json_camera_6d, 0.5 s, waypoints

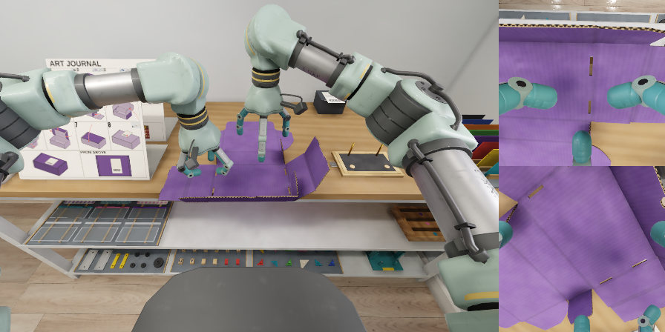R 35 -72 536, 0 73 68, -90 30 -32, 130, tips 0 -73 147, 63 37 147, -63 37 147. L -104 7 525, 7 67 74, -86 42 -30, 47, tips 0 32 133, 27 -16 132, -27 -16 133. Base. Head 0 43. Camera 474, 0 -73 -68
{"right": {"position": [0.035, -0.072, 0.536], "rotation": [0.434, 0.614, -0.659, -0.901, 0.297, -0.318], "gripper": 0.130, "thumb": [0.000, -0.073, 0.147], "index": [0.063, 0.037, 0.147], "middle": [-0.063, 0.037, 0.147]}, "left": {"position": [-0.104, 0.007, 0.525], "rotation": [0.511, 0.615, -0.600, -0.857, 0.419, -0.300], "gripper": 0.047, "thumb": [0.000, 0.032, 0.133], "index": [0.027, -0.016, 0.132], "middle": [-0.027, -0.016, 0.133]}, "base": [0.000, 0.000, 0.000], "head": [-0.001, 0.743]}

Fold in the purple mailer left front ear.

{"right": {"position": [0.008, -0.042, 0.578], "rotation": [0.454, 0.609, -0.650, -0.891, 0.310, -0.331], "gripper": 0.130, "thumb": [0.000, -0.073, 0.147], "index": [0.063, 0.036, 0.146], "middle": [-0.064, 0.036, 0.146]}, "left": {"position": [-0.168, 0.094, 0.467], "rotation": [0.507, 0.621, -0.598, -0.836, 0.523, -0.166], "gripper": 0.047, "thumb": [0.000, 0.031, 0.132], "index": [0.028, -0.016, 0.133], "middle": [-0.027, -0.016, 0.133]}, "base": [-0.001, 0.000, 0.000], "head": [-0.002, 0.743]}
